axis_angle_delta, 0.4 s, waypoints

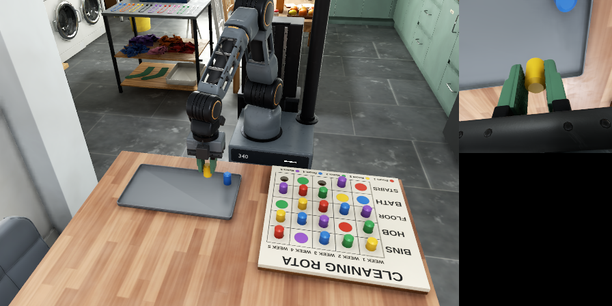R 452 -104 1040, 0 -1 -100, -3 100 -1, 23. Base. Camera 1215 131 1665, -79 -18 -59, -21 98 -1

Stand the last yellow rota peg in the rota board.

position: -4.0 14.5 -0.1; rotation: 0.92 0.40 0.04 0.4; gripper: 0.0
base: 0.0 0.0 0.0
